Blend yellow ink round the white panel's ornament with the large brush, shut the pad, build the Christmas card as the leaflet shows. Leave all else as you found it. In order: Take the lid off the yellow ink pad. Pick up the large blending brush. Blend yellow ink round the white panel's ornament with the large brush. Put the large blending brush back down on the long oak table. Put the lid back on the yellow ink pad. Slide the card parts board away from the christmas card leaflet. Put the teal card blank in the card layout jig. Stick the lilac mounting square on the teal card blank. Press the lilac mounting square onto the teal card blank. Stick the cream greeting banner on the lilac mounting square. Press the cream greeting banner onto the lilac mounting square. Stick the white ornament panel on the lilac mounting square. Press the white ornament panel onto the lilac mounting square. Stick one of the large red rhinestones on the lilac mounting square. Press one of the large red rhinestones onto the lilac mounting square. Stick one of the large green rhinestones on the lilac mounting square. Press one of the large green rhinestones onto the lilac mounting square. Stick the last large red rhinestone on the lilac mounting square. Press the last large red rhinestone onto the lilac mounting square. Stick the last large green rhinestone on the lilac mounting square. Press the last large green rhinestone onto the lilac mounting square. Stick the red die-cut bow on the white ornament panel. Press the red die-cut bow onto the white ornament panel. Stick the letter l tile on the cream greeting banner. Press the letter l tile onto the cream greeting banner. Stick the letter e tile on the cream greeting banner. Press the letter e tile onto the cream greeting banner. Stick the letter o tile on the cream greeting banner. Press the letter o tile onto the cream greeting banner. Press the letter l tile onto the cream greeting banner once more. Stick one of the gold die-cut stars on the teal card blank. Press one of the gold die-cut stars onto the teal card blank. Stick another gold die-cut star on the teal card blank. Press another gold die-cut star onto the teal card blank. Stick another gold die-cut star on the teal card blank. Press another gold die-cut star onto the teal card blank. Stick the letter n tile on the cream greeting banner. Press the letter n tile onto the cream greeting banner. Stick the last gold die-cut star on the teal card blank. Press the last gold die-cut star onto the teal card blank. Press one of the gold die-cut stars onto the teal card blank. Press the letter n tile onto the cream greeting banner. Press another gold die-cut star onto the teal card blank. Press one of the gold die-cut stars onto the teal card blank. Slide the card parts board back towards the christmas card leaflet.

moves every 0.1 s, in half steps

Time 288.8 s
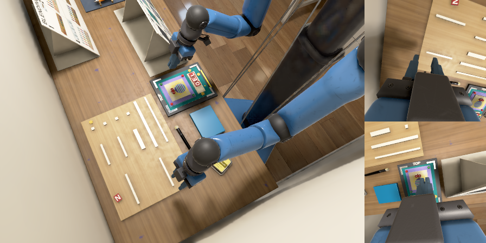C567 R500717392466592482454500589002e579705438 L507725283474595483447500585035e592700324

R448456478492500516500 L405474479496494507500
R462466483494500512500 L405474479496494507500
R476478490495500509500 L404472481496494507500
R488490496 L404472481496494507500
L404474481497494505500
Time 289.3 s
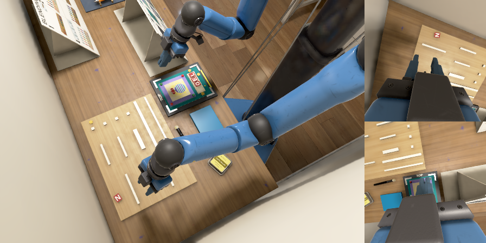C567 R492710389459588478454500589002e572706434 L483719278470593479442500581035e571689318

L405474479497494505500
L407474480495494506500
L417478483496494504500
L431480485497496505500
L450484488497496505500
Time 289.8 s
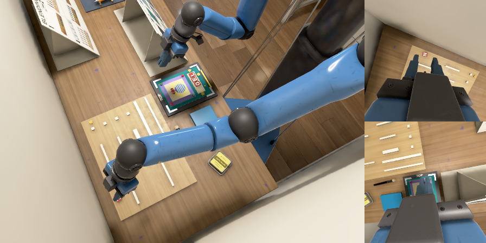C567 R492711389459588478454500589002e572706434 L458712272468591474437500578035e553671314

L468490493
L487496495
L496498498
R500498500
hold
R500500500 L502502501
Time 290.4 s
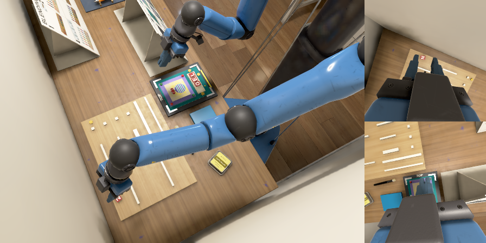C567 R492710389459588478454500589002e572706434 L455711271467591473437500577035e549666313

R500508500e502506501 L502508501e500508500
R502520501e502520501 L500520500e500520500
R502534501e502534501 L500534500e500534500
R500546500e505540503 L500546500e500540500
R498548499e505540503 L500550500e500540500
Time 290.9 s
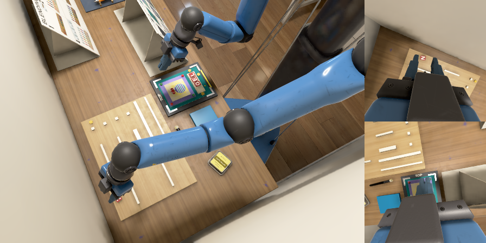C567 R492718389459588478454500589002e573712434 L455719271467591473437500577035e549673313

R500542500e504540502 L500544500e500540500
R502540501e502540501 L500540500e500540500
R502540501e502540501 L500538500e500540500
R500538500e500540500 L500536500e500540500
R500536500e498540499 L500536500e500540500
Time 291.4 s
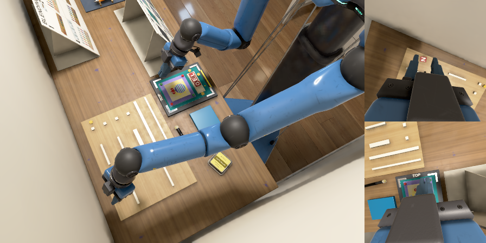C567 R492730389459588478454500589002e574723435 L455731271467591473437500577035e549684313

R500538500e500540500 L500538500e500540500
R500540500e502540501 L500540500e500540500
R500534500e498540499 L502534501e500540500
R500520500e493536496 L502520501e500534500
Re495518497 Le498516499
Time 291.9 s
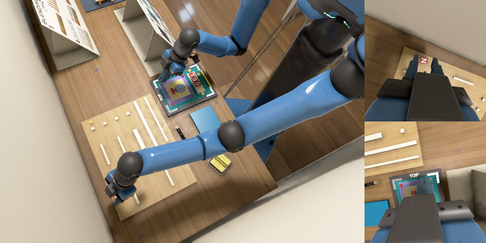C567 R492739389459588478454500589002e573734434 L455740271467591473437500577035e549694313

hold
R502500501
R502502501
hold
L500512500
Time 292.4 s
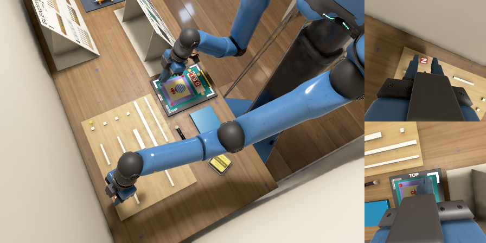C567 R492739389459588478454500589002e573734434 L455740272467591473437500577035e549695313

L498542499
L500562500
L500548500
L500526500
L500512500
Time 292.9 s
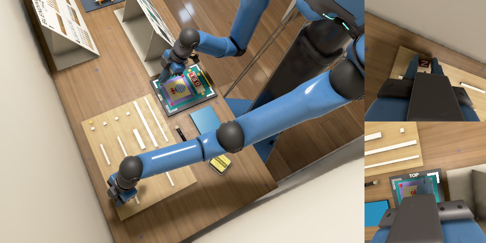C567 R492739389459588478454500589002e572734434 L455751271467591473437500577035e549695313

L502508501
hold
hold
L500500500500502500484
hold
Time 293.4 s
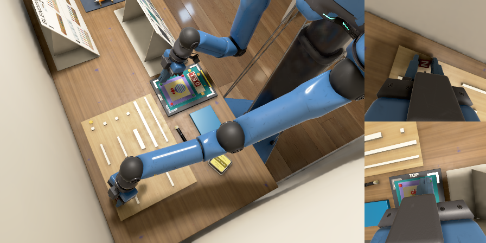C567 R492739389459588478454500589002e572734434 L455752271467591474437500578035e550695313

hold
hold
hold
hold
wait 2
L503470504
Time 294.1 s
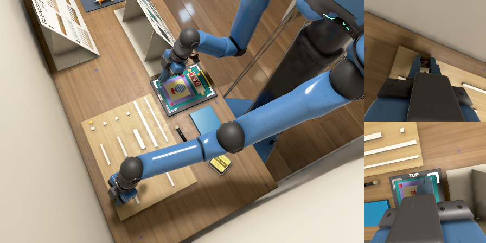C567 R492739389459588478454500589002e572734434 L455752271467591474437500578025e550695313

L505442512500504500500
L523450539500516500500
L542474564501528498500
L551490577501534498500
L553496581500534500500
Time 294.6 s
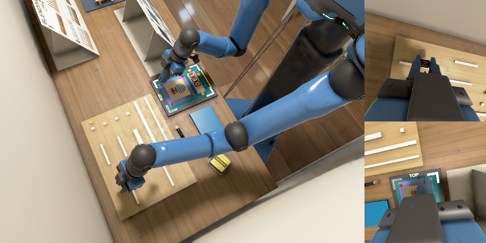C567 R492739389459588478454500589002e572734434 L462742284463591480453500588025e558707318

L553500581500536500500
L552502583501536498500
L554502583501536498500
L554500583501536498500
L555500582500536500500
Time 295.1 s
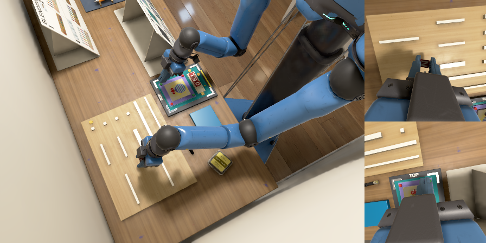C567 R492739389459588478454500589002e572734434 L477742306458591493484500599025e573720327

L555500582500536500500
L555500582501536498500
L554500583501538498500
L554500583501538498500
L554500583501536498500
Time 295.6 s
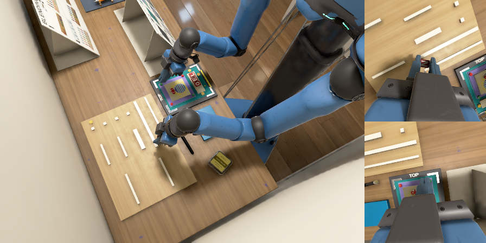C567 R492739389459588478454500589002e572734434 L491741329458591508519500598025e585727333

L556500584500536500500
L557500583500536500500
L557500583501536498500
L555500582501536498500
L555500582503536499500
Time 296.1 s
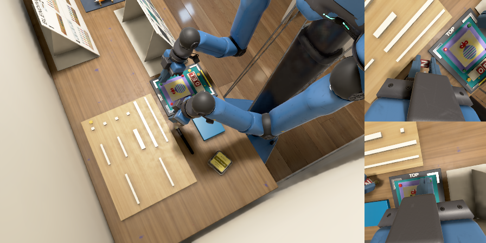C567 R492739389459588478454500589002e572734434 L507741352463591521550500586025e595730338

L558498581503536499500
L558498581501536498500
L558498581500536500500
L558500581500536500500
L554498579501536498500
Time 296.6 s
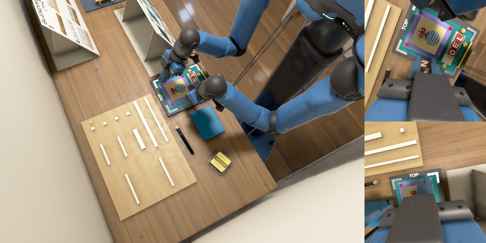C567 R492739389459588478454500589002e572734434 L522740374472591532576500565025e603732341

L550498570501532498500
L543500557502526501500
L530500542502518501500
L520498528501512498500
L509498513501508498500
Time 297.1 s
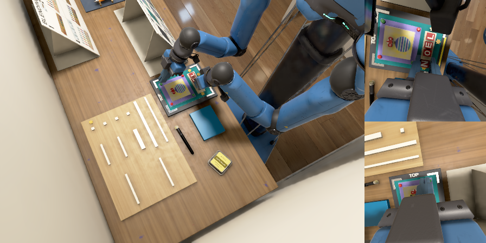C567 R492739389459588478454500589002e572734434 L532740389481591538589500546025e605732343

hold
L500500500
hold
hold
L502526501
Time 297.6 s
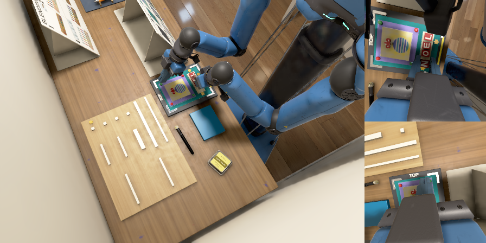C567 R492739389459588478454500589002e573734434 L532741389481590538589500545025e605732343

L504552502
L504544502
L500524500
L501512498
L501506498
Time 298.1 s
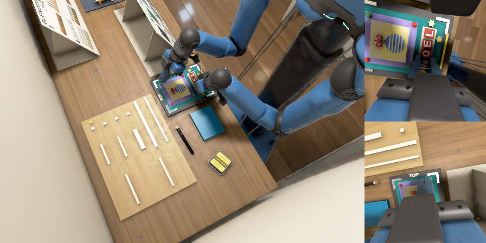C567 R492739389459588478454500589002e573734434 L533749389481591538589499545025e610733341

hold
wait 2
L501498498
L502496496
L502498496
L502500496
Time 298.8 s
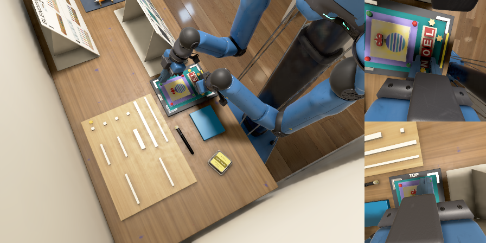C567 R492739389459588478454500589002e572734434 L533749389481590538589499545025e610733341

L502502496
L501502498500500500510
L500502500500500500506
hold
L500500500
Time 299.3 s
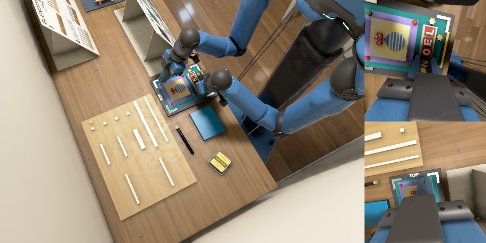C567 R492739389459588478454500589002e573734434 L533750388481591538589499545031e611733341

hold
hold
L500498500
L499488502499500502500
L501480503499498502481
L501486503
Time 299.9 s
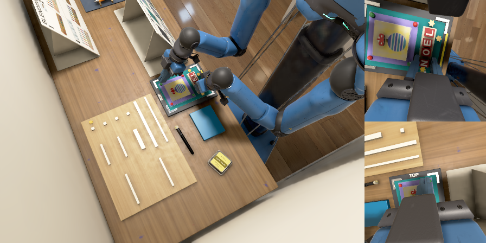C567 R492739389459588478454500589002e573734434 L533747389480591538589500546031e610733341

hold
L500498500
hold
hold
L500502500
L500510500
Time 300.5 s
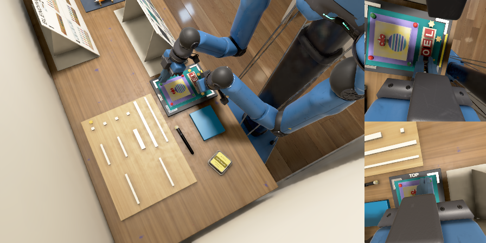C567 R492739389459588478454500589002e573734434 L533747389480591538589500546012e610733342

L500516500
L500512500
hold
hold
L500498500
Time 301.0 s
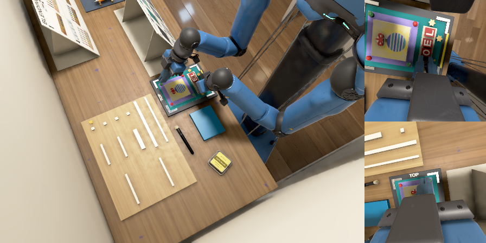C567 R492739389459588478454500589002e573734434 L533749389480590538589500546012e611733341

L500492500498500499519
L500492500
hold
hold
hold
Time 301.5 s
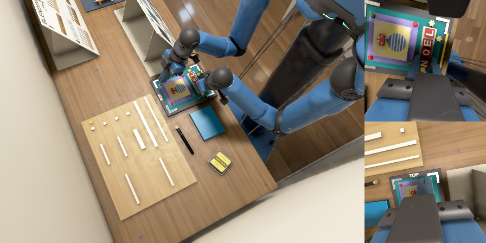C567 R492739389459588478454500589002e572734434 L533747389480591537589500546031e610733342

hold
hold
L503502495
L505504491
L504508493
L501510498
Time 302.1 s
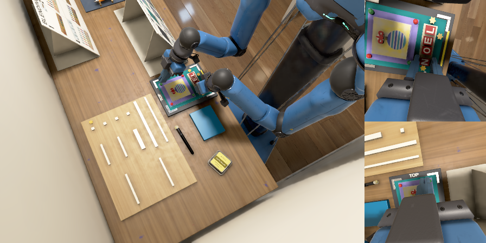C567 R492739389459588478454500589002e572734434 L534748387480591537589501546031e611733341

hold
hold
L500500500500500500489
hold
hold
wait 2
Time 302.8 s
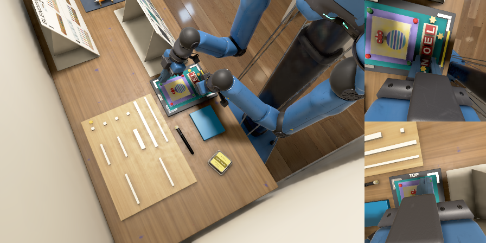C567 R492739389459588478454500589002e573734434 L534749387480591537589500546025e611733341

hold
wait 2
L502496501
L501496503
L497498505
L497500505
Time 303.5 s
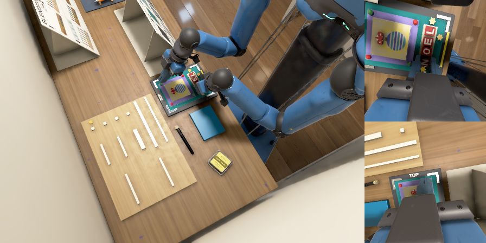C567 R492739389459588478454500589002e573734434 L534749388480591537589500546025e611733341

L498502504
hold
L500502500
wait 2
L500500500500500500510
L500500500500500500506
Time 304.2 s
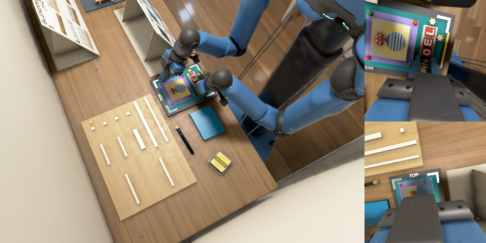C567 R492739389459588478454500589002e573734434 L533749388480591537589500546025e611733341

hold
hold
L500498500
L498490504
L496482507
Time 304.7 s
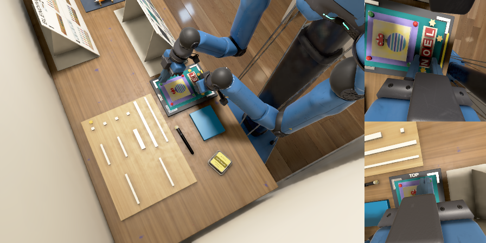C567 R492739389459588478454500589002e573734434 L533748389480591537589500546031e610733341

L499486506
hold
hold
L500498500500500500481
hold
L500500500
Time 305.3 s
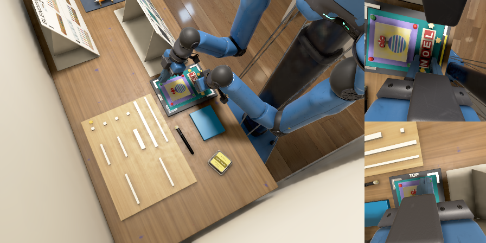C567 R492739389459588478454500589002e573734434 L533747389480591537589500546023e609733342

hold
hold
hold
L500502500
L500510500
L500516500
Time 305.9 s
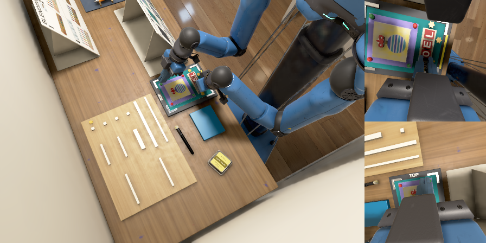C567 R492739389459588478454500589002e573734434 L533748389480591537589500546012e609733342

L500512500
hold
hold
R458502477500514500523 L502478496
R418502454501526498500 L505452491502500501500
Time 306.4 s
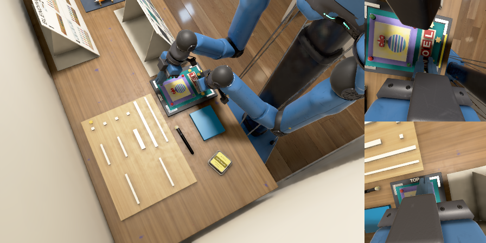C567 R486739385457588481460500592002e569734432 L533745389480591537589501546012e609733342

R403502444501530498500 L511452474505500503500
R405502445501530498500 L518468460506500501500
R406500446501530498500 L519480463505500503500
R408498447500530500500 L514486476504500502500
R407500448500530500500 L508494488
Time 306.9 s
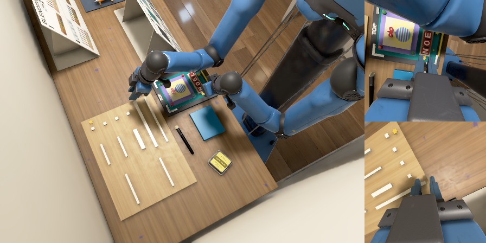C567 R460740370456589495488500599025e545728415 L537738381478588541589500546012e612734340

R405500448499530497500
R404502447499528497500
R406502446500528500500
R412500449500528500500
R415498450498528499500
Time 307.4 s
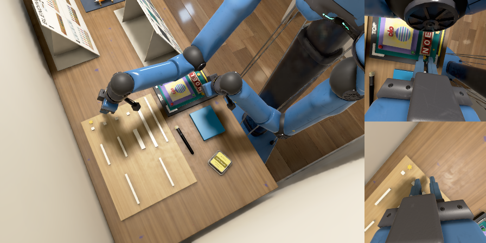C567 R435741355458590507515499599025e524712398 L537738381478589541589500546012e612734340

R422500456498524499500
R430500460498522499500
R448500469499518502500
R465498480499510502500
R482500491498506499500
